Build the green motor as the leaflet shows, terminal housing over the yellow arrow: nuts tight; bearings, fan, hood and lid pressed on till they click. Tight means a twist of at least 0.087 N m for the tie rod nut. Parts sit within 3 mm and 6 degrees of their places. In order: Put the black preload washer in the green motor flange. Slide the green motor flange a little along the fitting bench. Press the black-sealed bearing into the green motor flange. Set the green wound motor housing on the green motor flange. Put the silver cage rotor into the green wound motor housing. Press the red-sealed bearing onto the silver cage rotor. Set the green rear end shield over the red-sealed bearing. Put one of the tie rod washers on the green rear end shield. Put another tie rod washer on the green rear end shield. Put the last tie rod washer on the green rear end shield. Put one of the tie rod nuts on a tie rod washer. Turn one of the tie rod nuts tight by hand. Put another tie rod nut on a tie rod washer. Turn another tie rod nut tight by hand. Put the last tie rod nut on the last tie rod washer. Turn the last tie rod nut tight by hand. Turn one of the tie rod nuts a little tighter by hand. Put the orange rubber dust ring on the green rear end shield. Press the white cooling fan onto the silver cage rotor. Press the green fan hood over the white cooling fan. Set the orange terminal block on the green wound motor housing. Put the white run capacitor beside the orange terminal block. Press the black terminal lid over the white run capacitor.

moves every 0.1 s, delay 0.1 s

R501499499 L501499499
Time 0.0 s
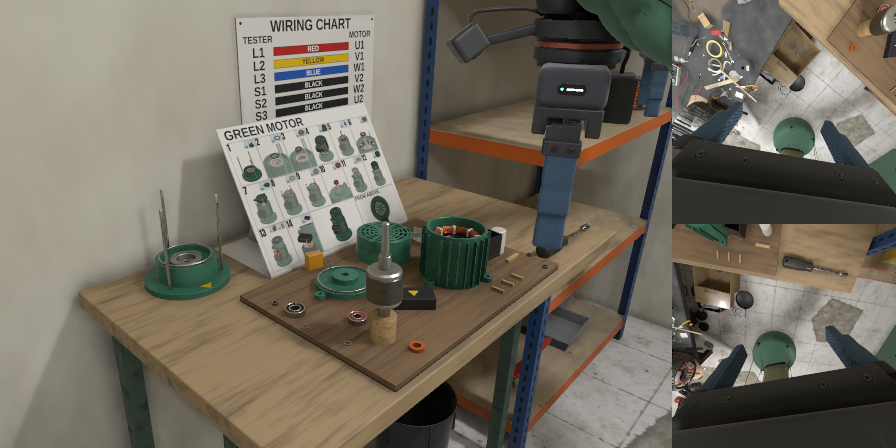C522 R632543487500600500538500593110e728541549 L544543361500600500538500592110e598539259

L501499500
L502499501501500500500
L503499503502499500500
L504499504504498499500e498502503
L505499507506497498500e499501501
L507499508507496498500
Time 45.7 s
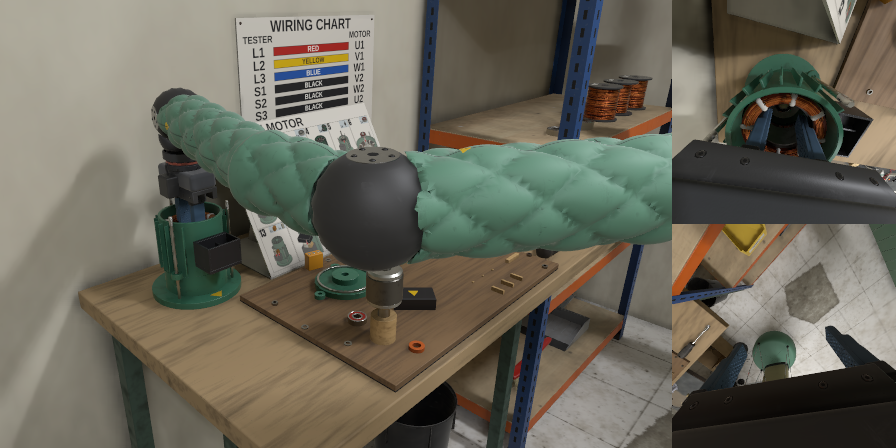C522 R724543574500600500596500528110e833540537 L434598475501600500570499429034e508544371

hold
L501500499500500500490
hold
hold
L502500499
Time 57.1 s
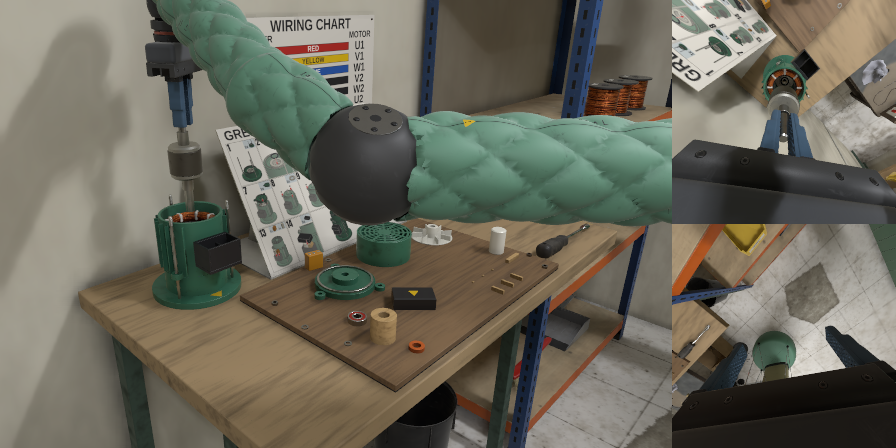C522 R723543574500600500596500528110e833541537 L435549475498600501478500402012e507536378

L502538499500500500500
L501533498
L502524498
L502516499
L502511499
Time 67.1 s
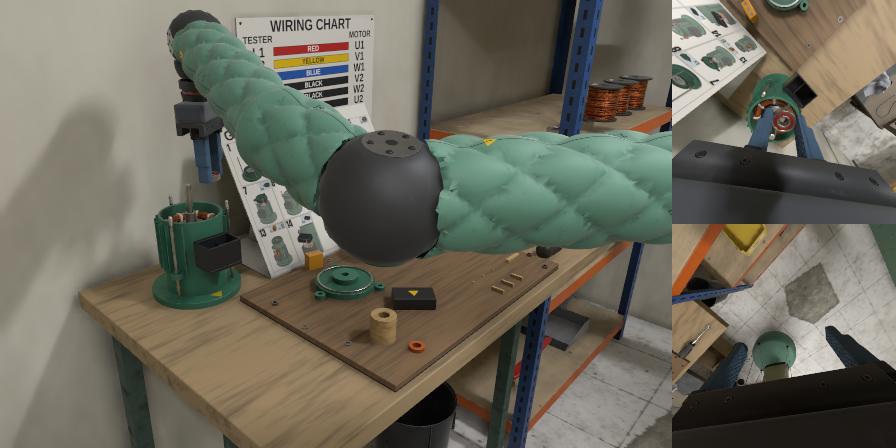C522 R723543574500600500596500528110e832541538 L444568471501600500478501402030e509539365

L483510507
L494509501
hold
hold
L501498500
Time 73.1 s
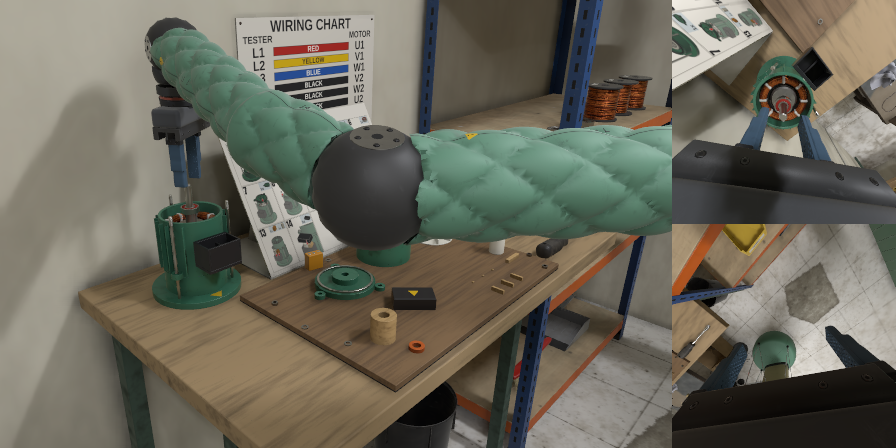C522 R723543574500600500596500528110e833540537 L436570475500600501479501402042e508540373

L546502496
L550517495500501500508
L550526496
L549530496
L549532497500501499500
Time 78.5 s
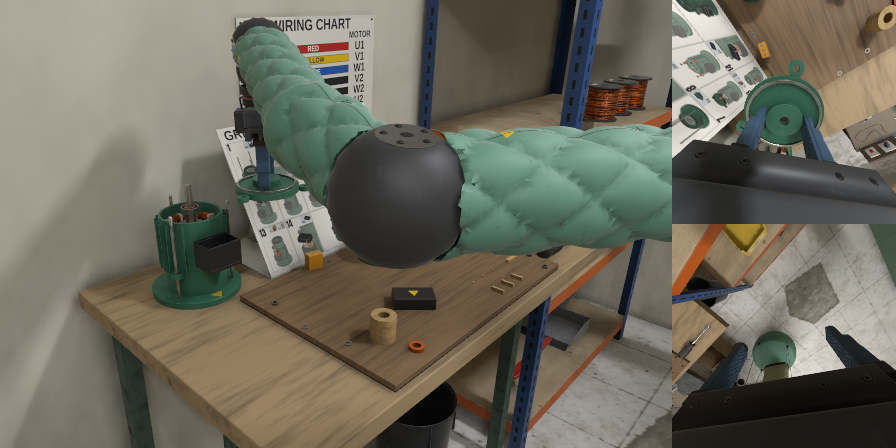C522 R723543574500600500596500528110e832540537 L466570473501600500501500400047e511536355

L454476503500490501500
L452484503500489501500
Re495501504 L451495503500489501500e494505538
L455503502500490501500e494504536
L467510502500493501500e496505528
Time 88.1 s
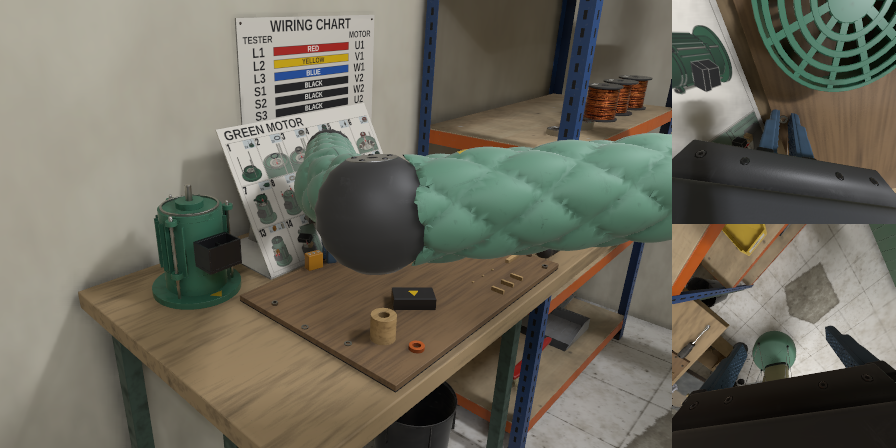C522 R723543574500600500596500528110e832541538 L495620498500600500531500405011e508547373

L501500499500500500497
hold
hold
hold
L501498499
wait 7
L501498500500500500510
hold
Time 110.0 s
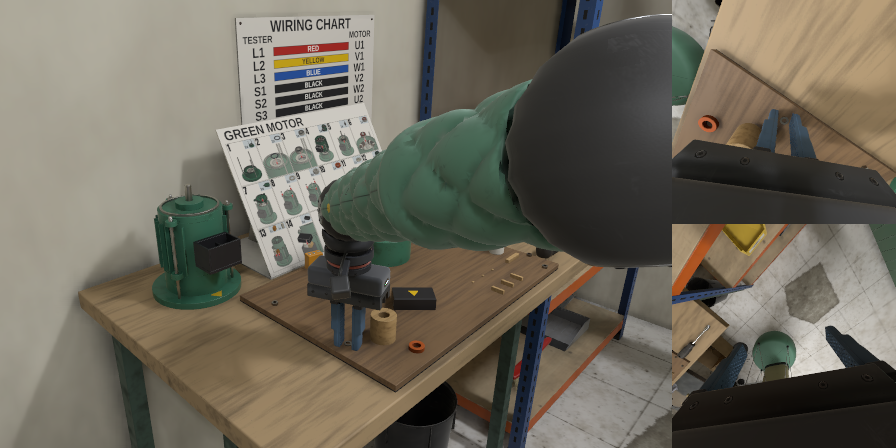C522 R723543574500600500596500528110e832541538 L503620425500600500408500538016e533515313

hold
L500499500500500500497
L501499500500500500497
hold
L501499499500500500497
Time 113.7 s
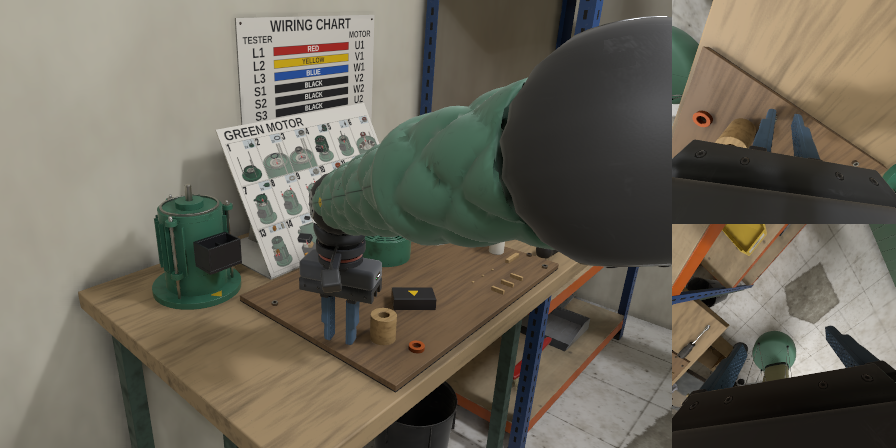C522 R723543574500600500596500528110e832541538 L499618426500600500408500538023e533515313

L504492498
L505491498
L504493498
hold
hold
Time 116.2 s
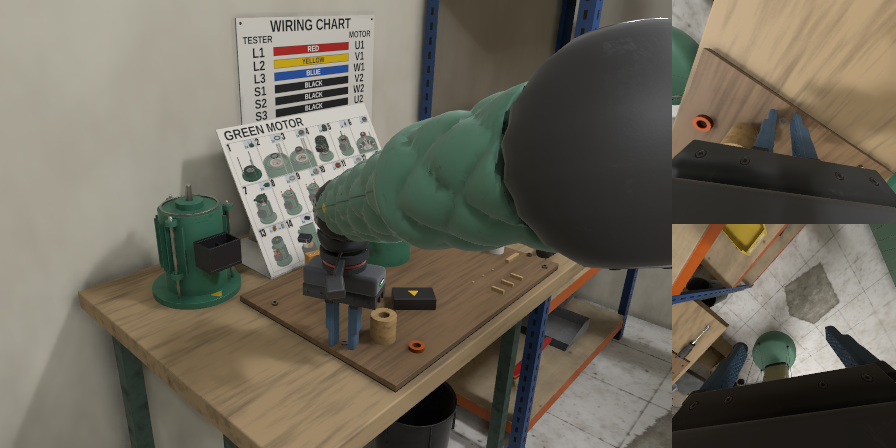C522 R723543574500600500596500528110e832541538 L501620425500600500408500538020e533515313

L502499500500500500497
hold
L501499499500500500497
hold
L501499499500500500497
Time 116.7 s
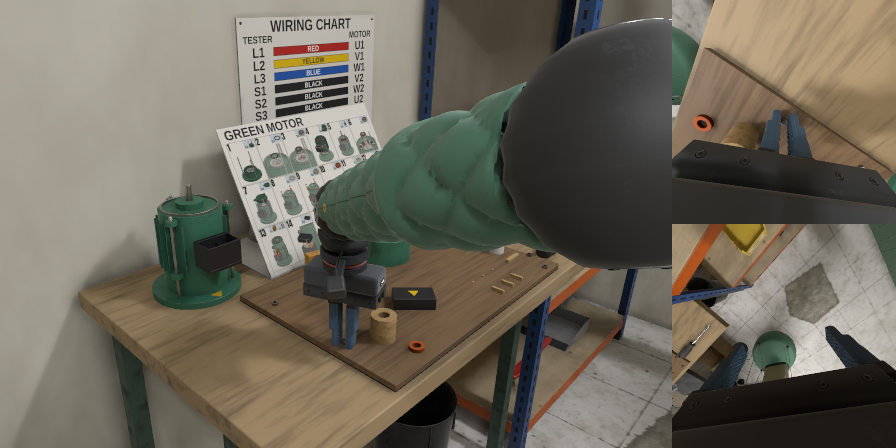C522 R723543574500600500596500528110e832541538 L501620425500600500408500538011e533515313

hold
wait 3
L501499500500500500510
hold
hold
hold
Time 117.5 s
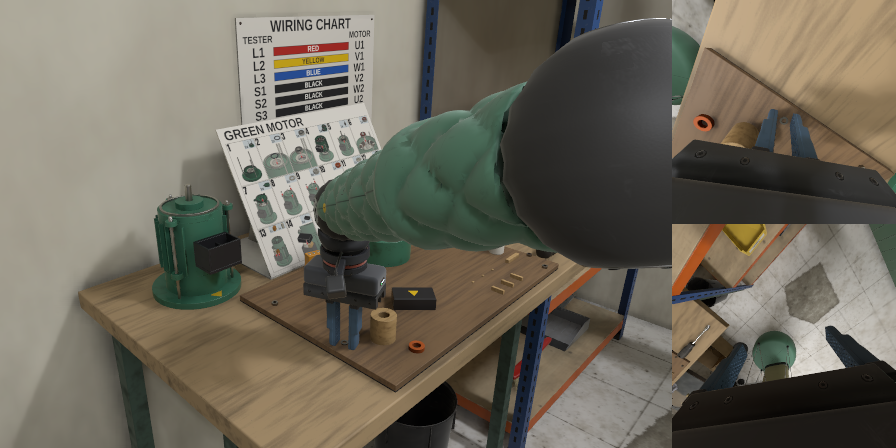C522 R723543574500600500596500528110e832541538 L501620425500600500408500538020e533515313

L501499499500500500497
hold
hold
L501499500500500500509
hold
L501499499500500500497
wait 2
L500499499500500500509
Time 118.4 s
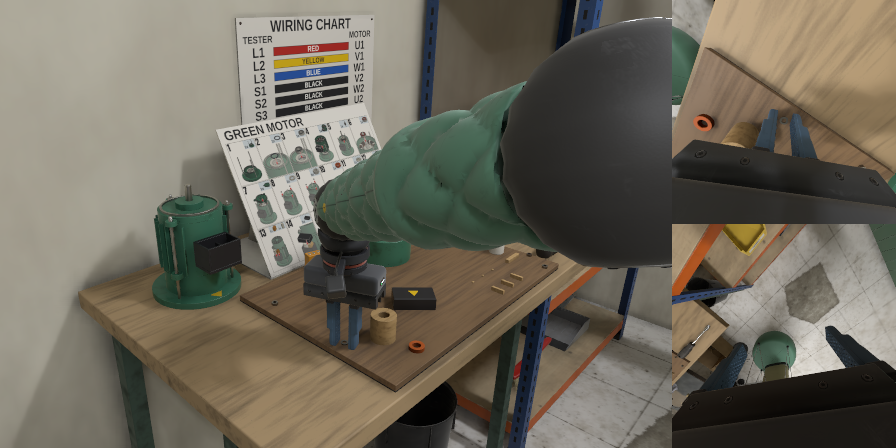C522 R723543574500600500596500528110e832541538 L501620425500600500408500538019e533515313

hold
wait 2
L501499499500500501497
hold
hold
L501499500500500500497
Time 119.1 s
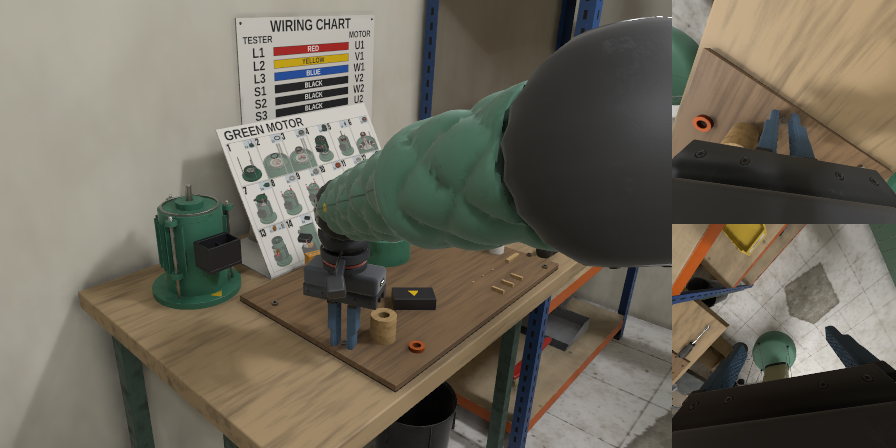C522 R723543574500600500596500528110e832541538 L501620425500600500408500538015e533515313

hold
L501499500500500500497
hold
hold
hold
hold
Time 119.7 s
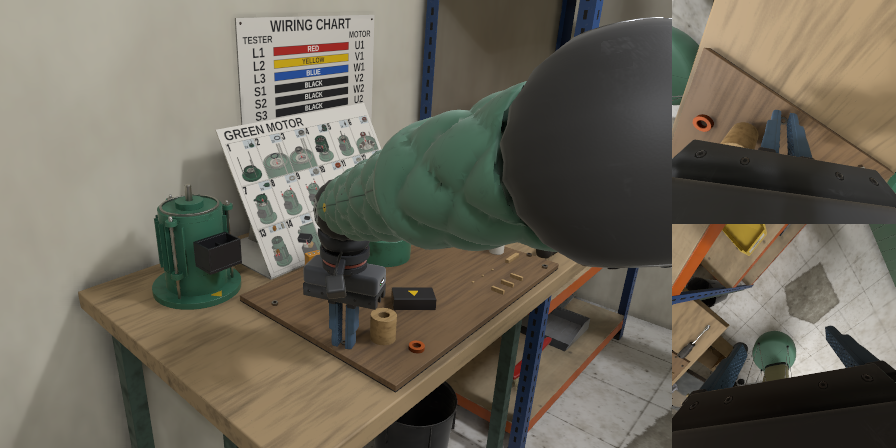C522 R723543574500600500596500528110e832541538 L501620425500600500408500538010e533515313

L498491501500500500497
L493482503500499500500e497505503
L481474508e494508506
L470472514500498500500
L462470518500498500500
L461470519500498500500
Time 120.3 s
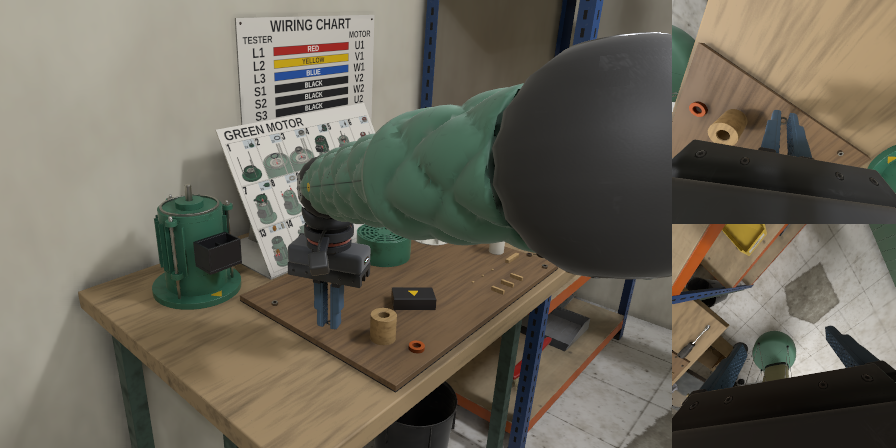C522 R723543574500600500596500528110e832541538 L493612429500600500407500537010e531517315

L460469519500498501500
L460470518500498501500
L459469519500498501500
L460470519500498500500e482517529
L460469519500498500500e482518531
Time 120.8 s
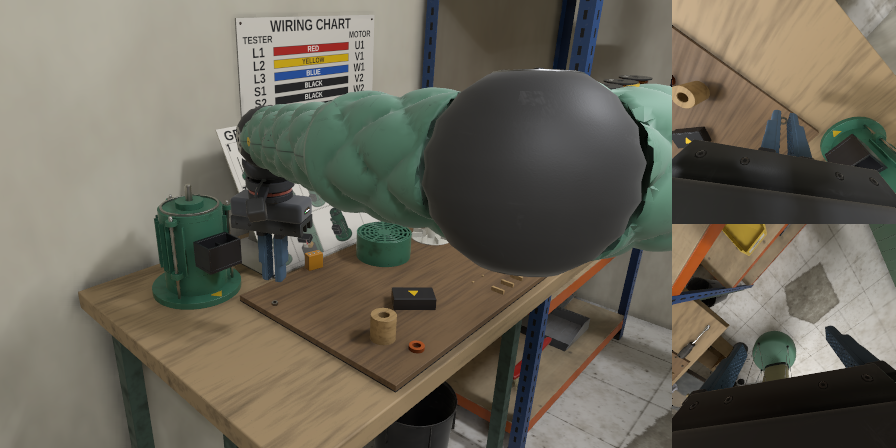C522 R723543574500600500596500528110e832541538 L472597439500600500406500533010e524522325

L460470518500497501500e482516534
L461470518e483515535
L461470518500498501500e482518539
L459470519500498501500
L459472519500498501500
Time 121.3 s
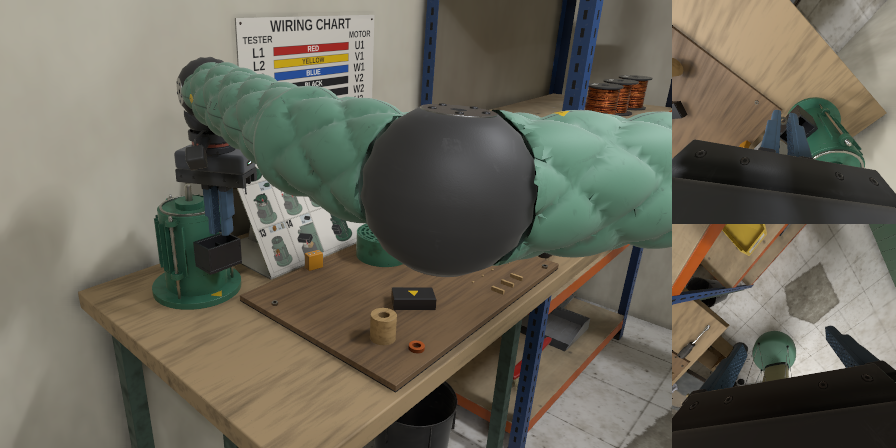C522 R723543574500600500596500528110e832541538 L451582449501600500404501530010e517530340

L459484519500498501500
L461496519500498501500
L471508513500498501500
L485513507
L496509500
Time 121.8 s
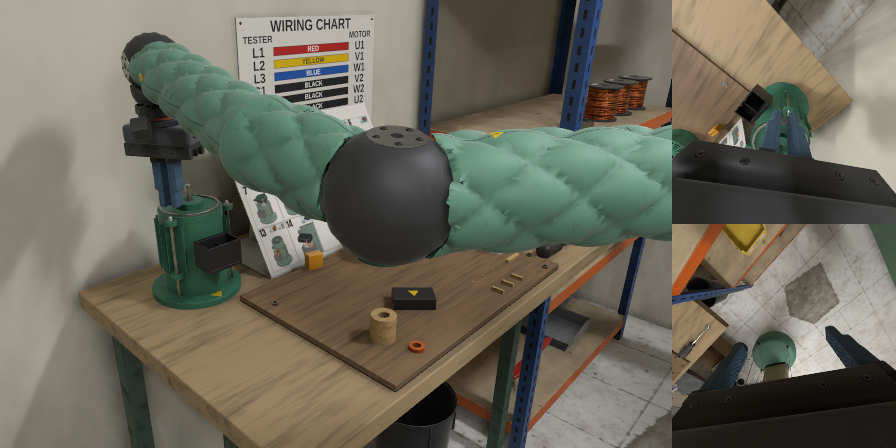C522 R723543574500600500596500528110e832541538 L431577458501600500403501526010e510537360

hold
hold
hold
hold
hold
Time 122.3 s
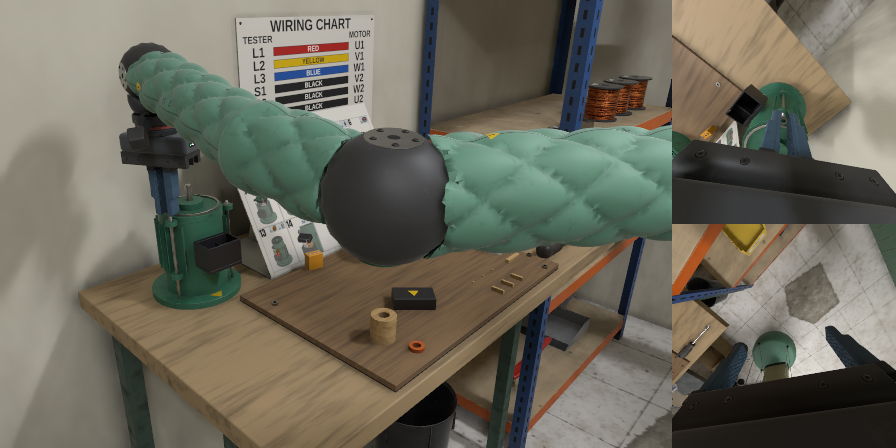C522 R724543574500600500596500528110e833541537 L430580459500600500403500526010e510538360

L501500500
L502501500
hold
L502499499
hold
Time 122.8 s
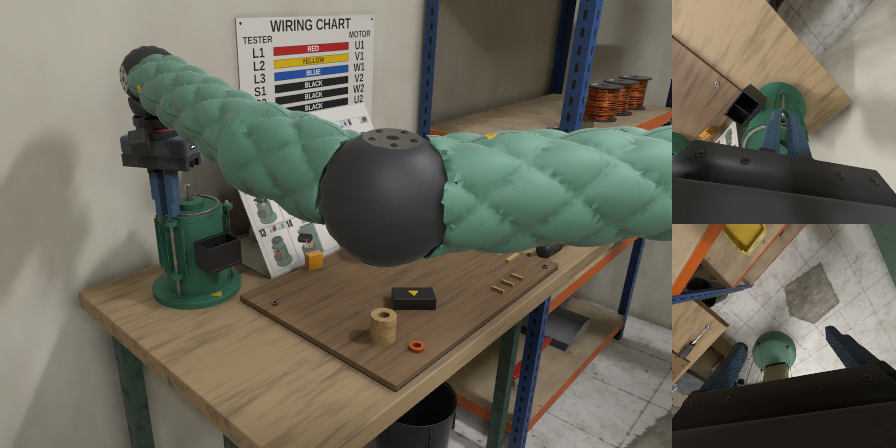C522 R723543574500600500596500528110e832541537 L430581459500600500403500526010e510538360

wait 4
L501500499
L501502498
L501504498
L502503499
L502501499
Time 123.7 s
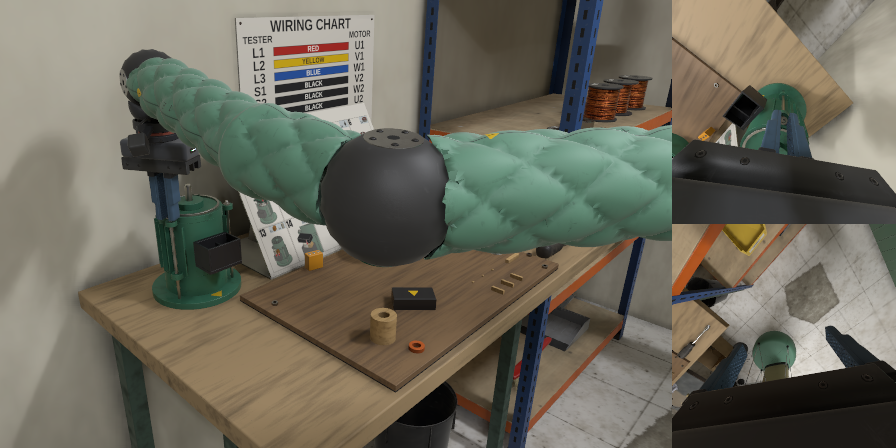C522 R723543574500600500596500528110e832541537 L430583459500600500403500526010e510538360

L501499499
hold
hold
L502498499500500500509
hold
hold
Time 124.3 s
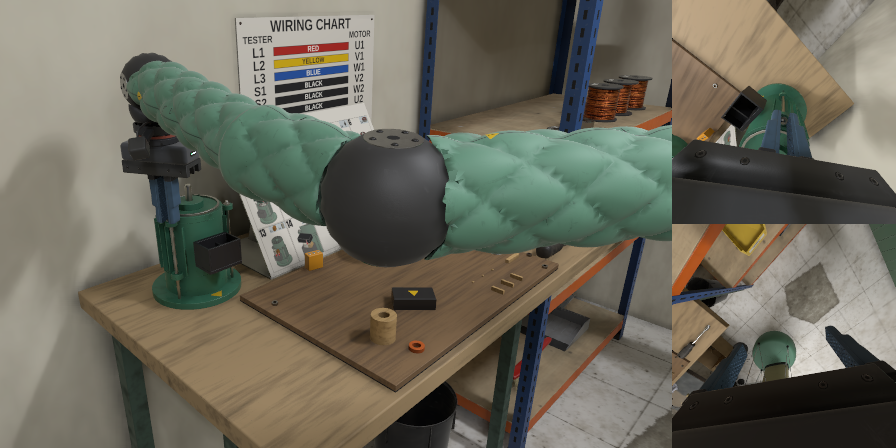C522 R723543574500600500596500528110e832541537 L430584459500600500403500526010e510538360

hold
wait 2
L502487500500500500504e498509510
L506476501
L521470505500503500496
L537472509500506500500
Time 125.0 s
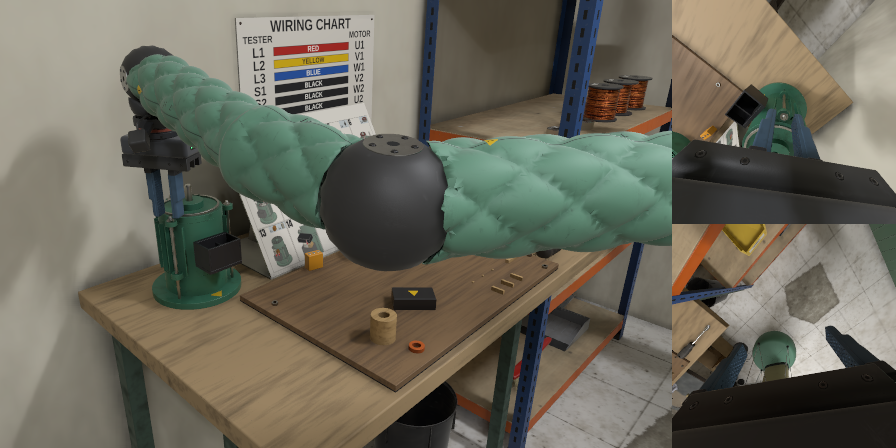C522 R723543574500600500596500528110e832542538 L431580459500600500403500526023e510539360

L550483512500508500504
L555494513500509500500
L559503515500509500500
L558508515500509500500
L557510514500509499500
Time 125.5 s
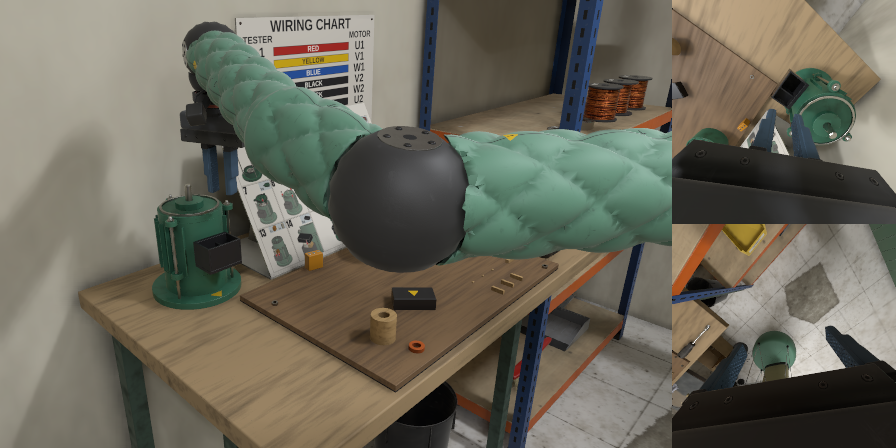C522 R723543574500600500596500528110e832541538 L455573465499600500408499539023e512536353

L558510514500509499500
L558509514500509499500
L559510515500509499500
L557509515500509499500
L559510515501509500500
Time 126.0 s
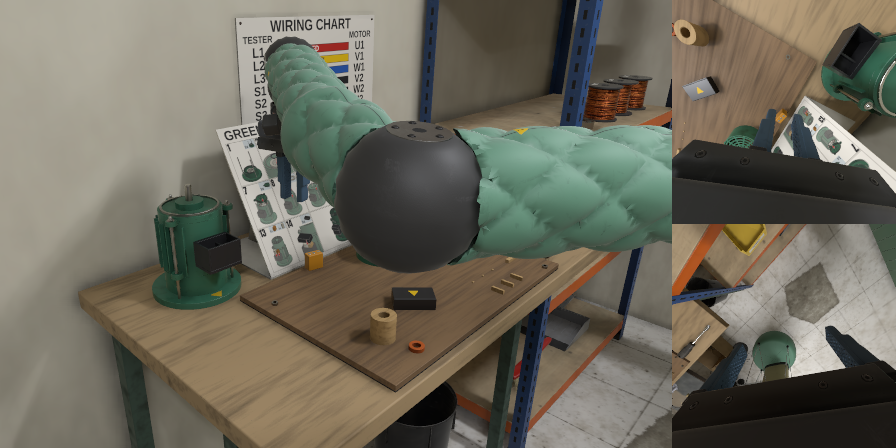C522 R723543574500600500596500528110e832541538 L483579473500600499415500553023e513534350

L558509514501509500500
L558510514500509499500
L557509515500509499500
L558510515500509499500
L557509514500509500500
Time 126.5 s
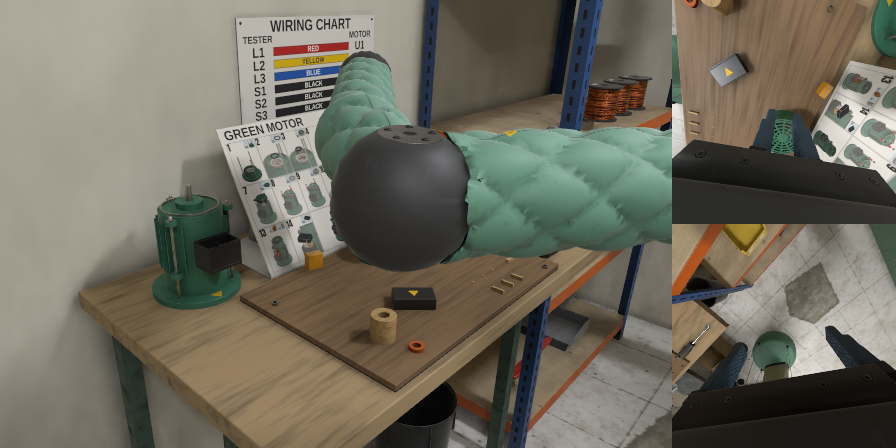C522 R723543574500600500596500528110e832541538 L512585481500600500425500566023e511536354

L557509514500509500500
L559510515500509499500
L558510515500509499500e493517535
Re497500503 L556509514500509500500e494516537
L558509514500509500500e495519543
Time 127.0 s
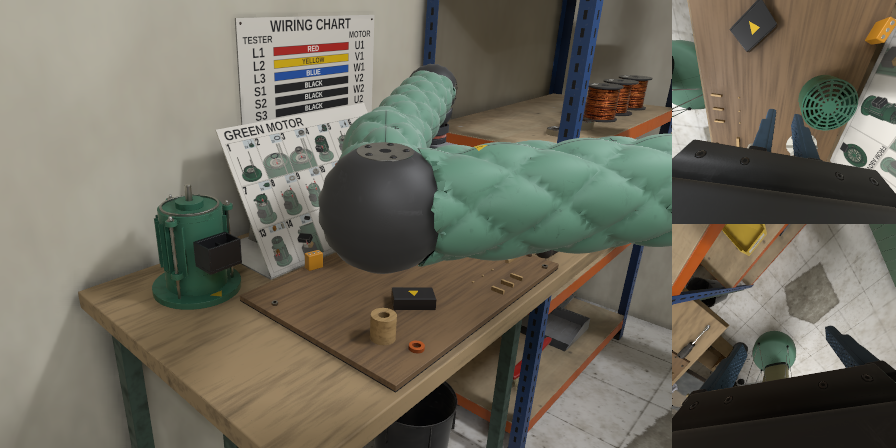C522 R723543574500600500596500528110e832541538 L541591488500600500436500577023e509543366

L557509514500509500500e496520546
L558509515500509499500e497521548
L558509515500509499500
L557510514500509500500
L557510514500509500500
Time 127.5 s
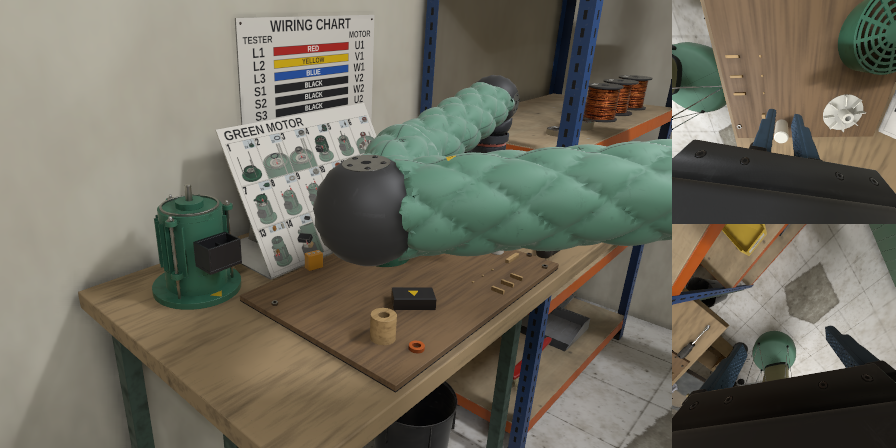C522 R723543574500600500596500528110e832542538 L570596496500600499449500586023e507552388

L556512514500509500500
L550521512500508499500
L539531509501506500500
L524533505
L512527501500502500500
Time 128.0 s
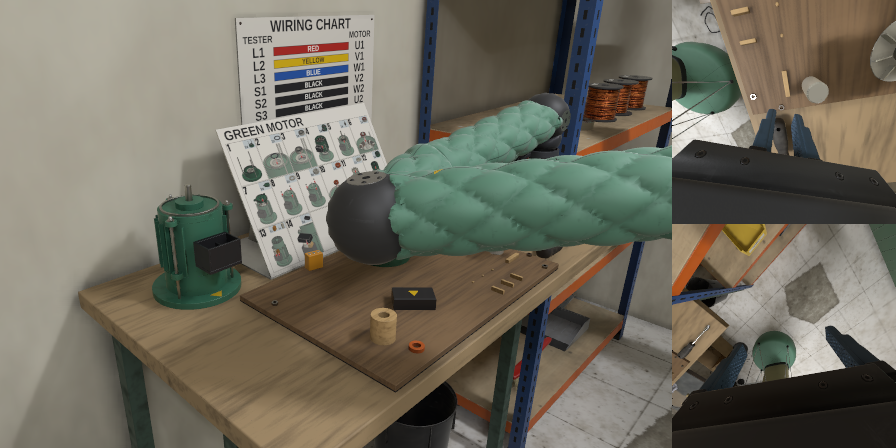C522 R723543574500600500596500528110e832542538 L596606503500600500462500592023e510564412

L504515499
L501505499
hold
hold
hold
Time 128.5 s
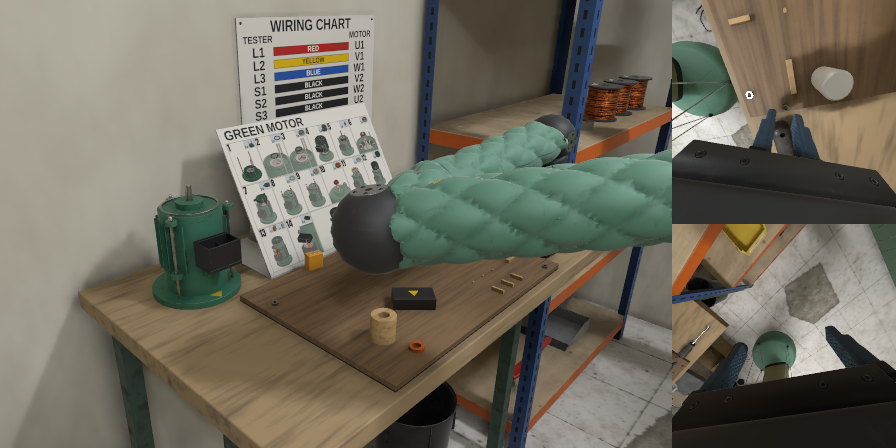C522 R724543574500600500596500528110e832541538 L599614504500600499464500593023e511568414

hold
hold
L500499499
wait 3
L500505499501502500500
L500511499501503500500
L500514499500503500500
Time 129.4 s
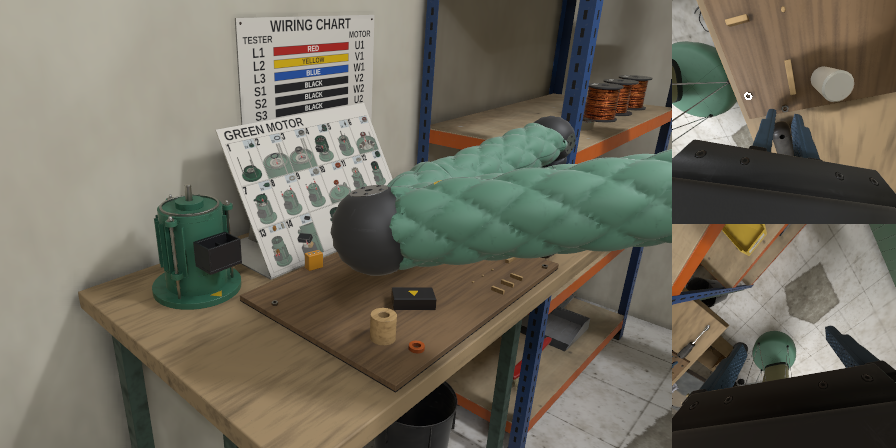C522 R724543574500600500596500528110e832542538 L599616504500600500465500594023e511568413

L500512499e501504502
L500507499e501501503
L500502499
hold
L501499499500500500477
hold
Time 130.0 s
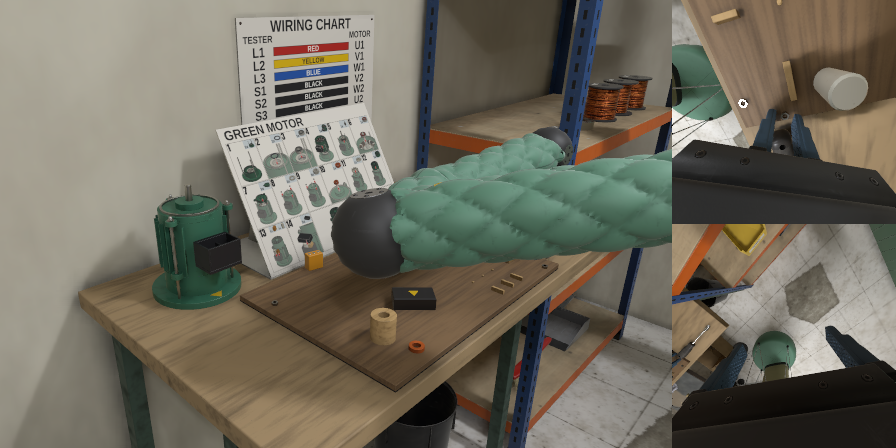C522 R724543574500600500596500528110e832541538 L598620503500600500467500594023e511569412

hold
hold
hold
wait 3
L500488499
L499476499
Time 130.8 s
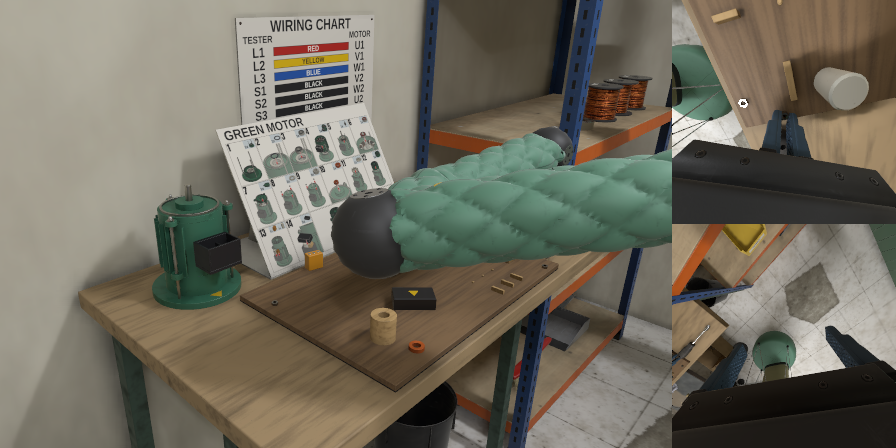C522 R723543574500600500596500528110e832541538 L598620503500600500467500594009e511569412

L491462498500499500500
L481455496500498500500
L467458494500497500500
L456467492500496500500
L448478491500495500500
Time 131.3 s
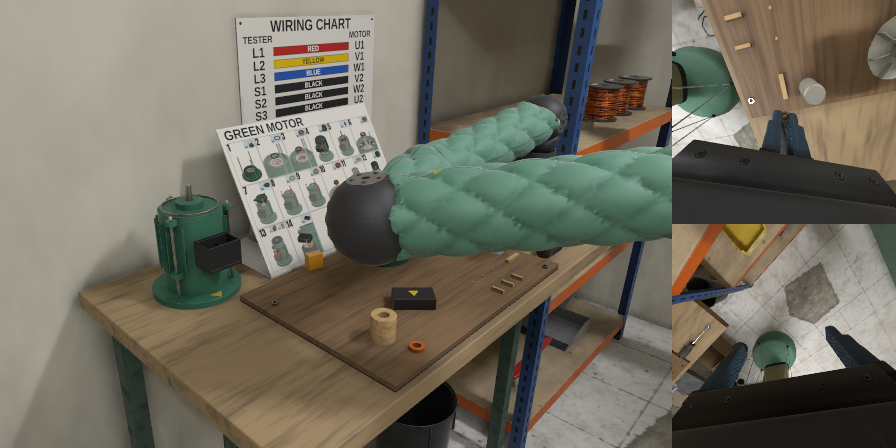C522 R724543574500600500596500528110e832541538 L591603502500600500465500594009e509561407

L445485490500495500500
L443488490500495500500
L443488490500495500500
L442488491500495501500
L443488491500495501500
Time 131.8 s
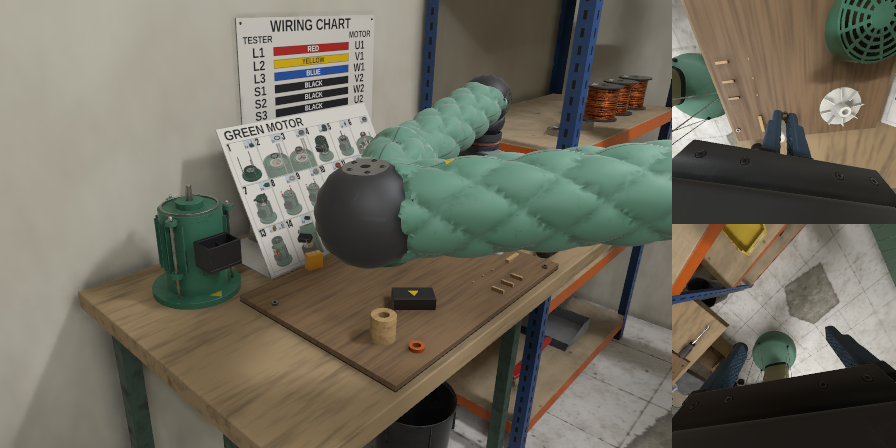C522 R723543574500600500596500528110e832541538 L562595498501600500457500590009e507551384

L444487490500495501500
L444487490500495501500
L445487490500495500500
L444488490500495500500
L444488490500495501500
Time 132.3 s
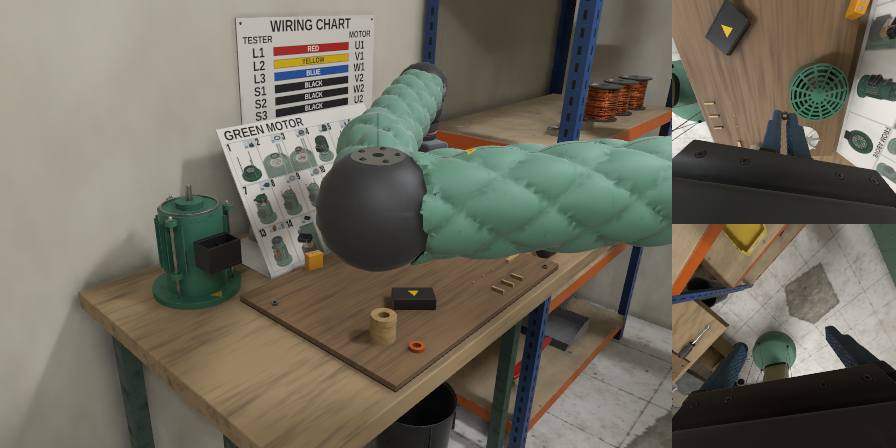C522 R723543574500600500596500528110e832541538 L533589493501600500449500586009e508544369

L444487491500495501500
L443487491500495501500
L444488490500495501500
L444488490500495501500
L443486490501495501500
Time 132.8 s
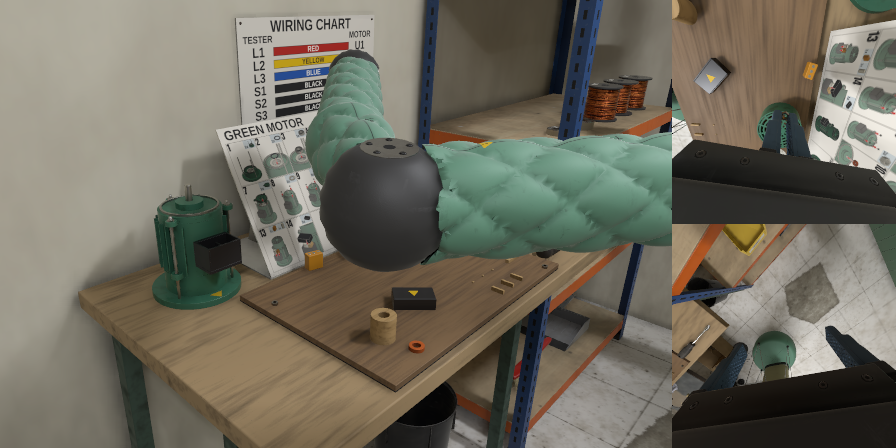C522 R723543574500600500596500528110e832541538 L503584489501600500441501581009e509541362

L444487490500495501500
L443487490500495501500
L444487491500495501500
L443487491500495501500
L445490490500495501500e495506520
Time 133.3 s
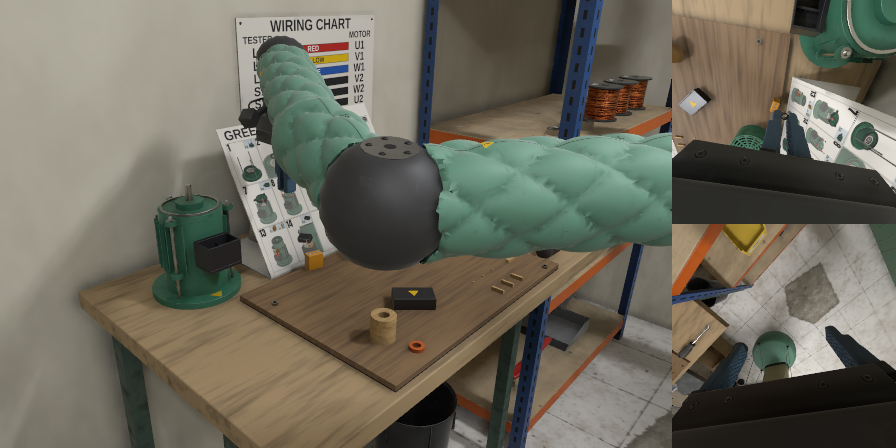C522 R723543574500600500596500528110e832541538 L473578484500600500434500575009e509540363

L448495491500495501500e495506521
L465504494e496506517
L481512497500498501500e498506512
L494510499
L499503499
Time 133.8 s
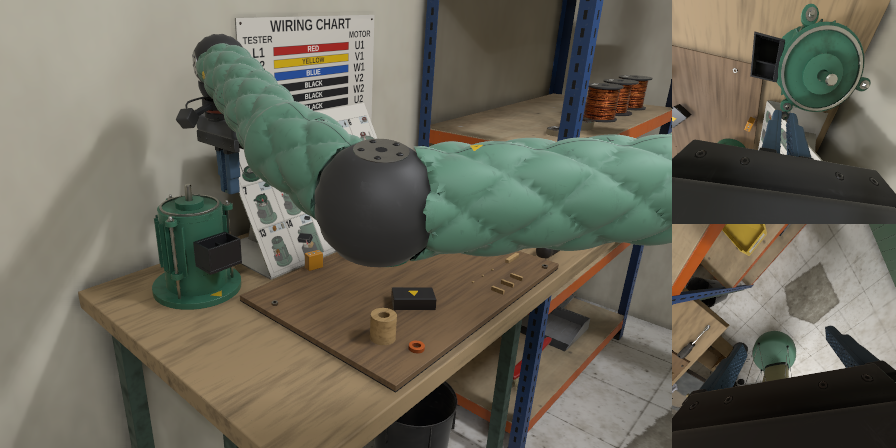C522 R723543574500600500596500528110e832542538 L451579480500600500429500571009e508542368

hold
hold
hold
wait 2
L502498500
L503497500
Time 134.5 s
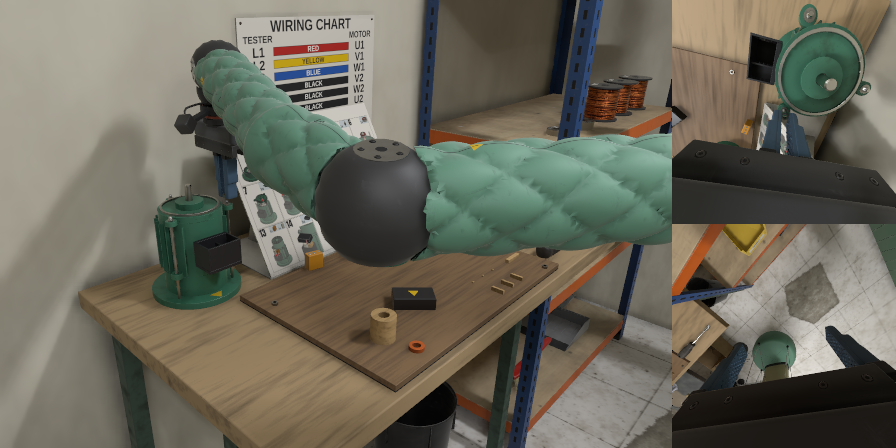C522 R723543574500600500596500528110e832541538 L450580480500600500429500570009e508542368

hold
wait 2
L501499500
L501500500
hold
L502499499
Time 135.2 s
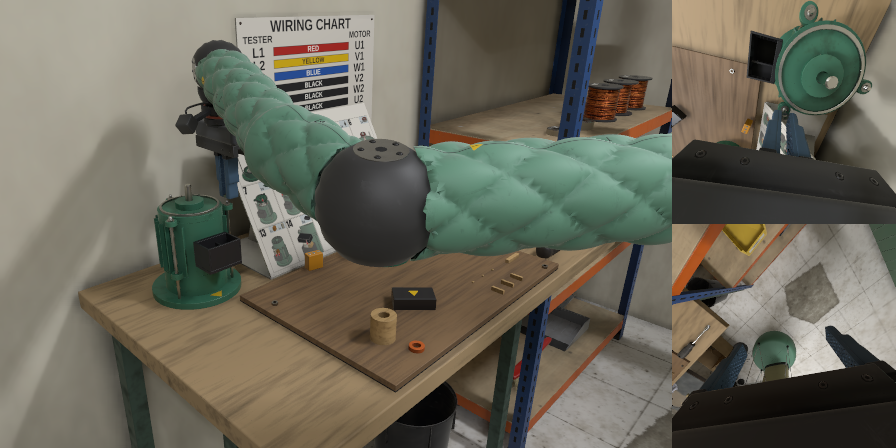C522 R723543574500600500596500528110e832541538 L451581481500600500429500570009e508542368

hold
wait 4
L501498499
L500498499500501500500
hold
hold
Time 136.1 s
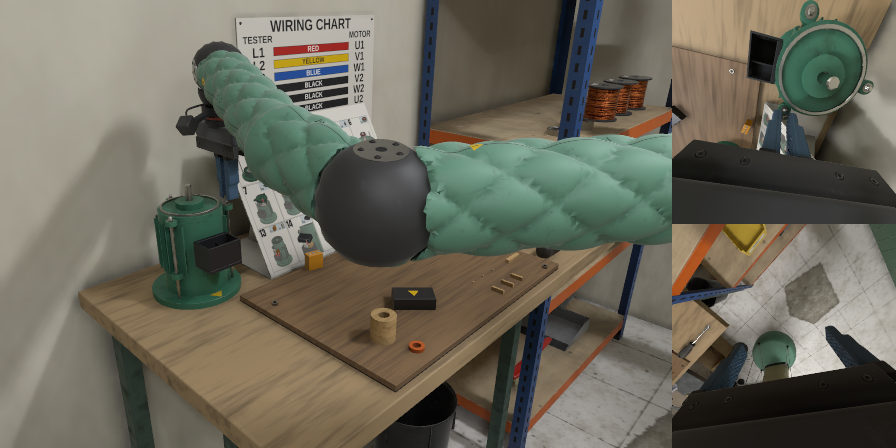C522 R723543574500600500596500528110e832541538 L451581480500600500429500571009e508542368

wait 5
L501499499
L501501499
L502503499
L502503499
hold
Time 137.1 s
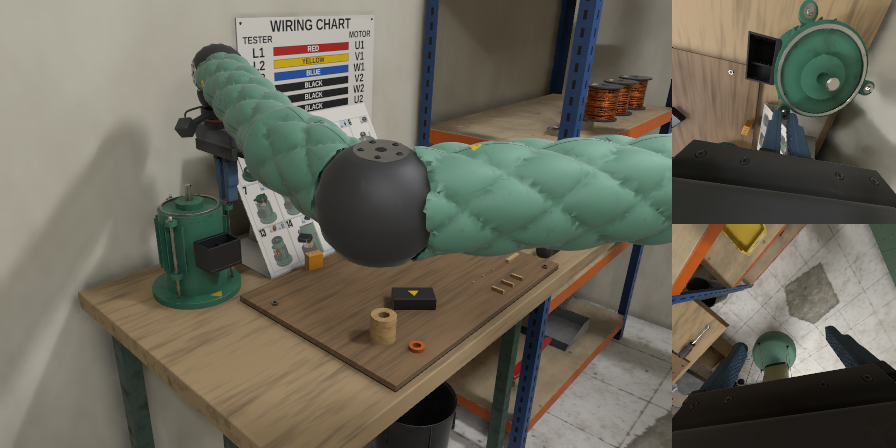C522 R723543574500600500596500528110e832541538 L451582480500600500430500571009e508542368

hold
L502499498500521500500
L503499497500542500500
L503499496500553500500
L503499496500554500500
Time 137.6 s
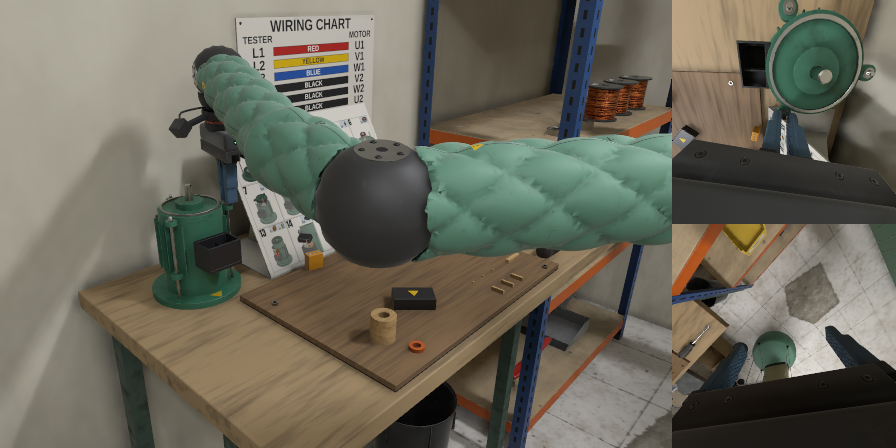C522 R723543574500600500596500528110e832541538 L451582480500600500452500588009e508542367

L502499495500554499500
L502499496500547499514
L501499498500509500507
L501499500499469500500
L501498501499446500500
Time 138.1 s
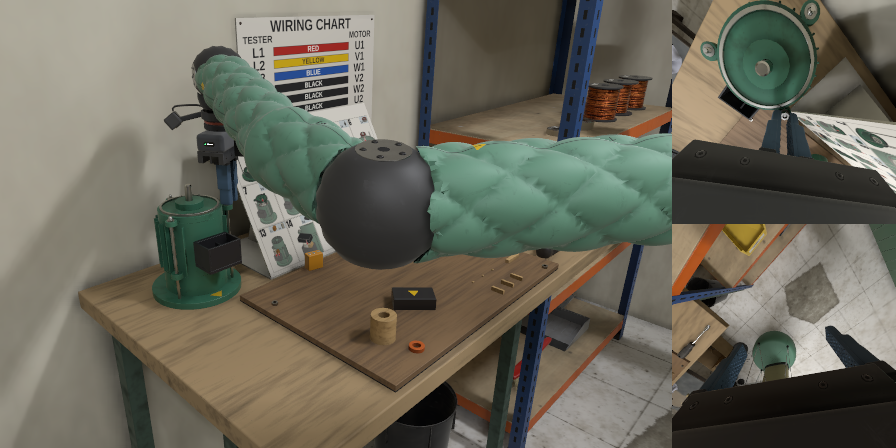C522 R723543574500600500596500528110e832541538 L451583479500600501522499598019e509542366

L501497501500441500500
L500497501501442500500
L500498501500449500491
L501498500500488500500
L502498498500531500500
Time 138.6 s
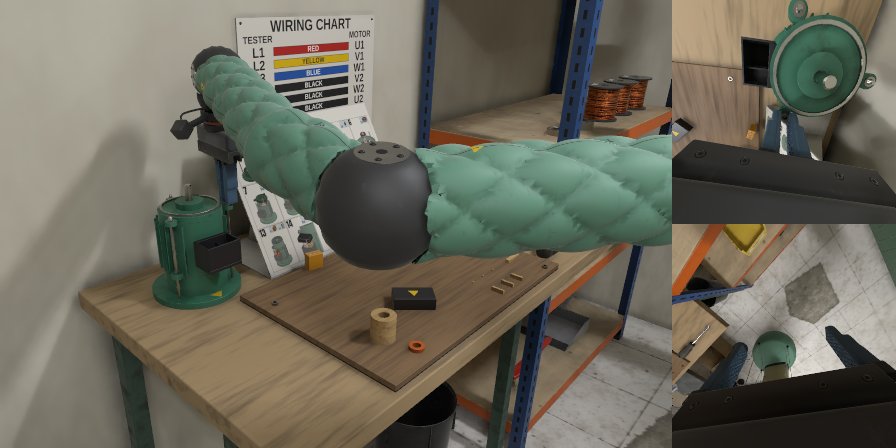C522 R723543574500600500596500528110e832541538 L451583480500600500432500573009e508543368

L503498497500555500500
L502498496500559500500
L502498496500559500500
L502498496500553500506
L502498498500517500500e498501506
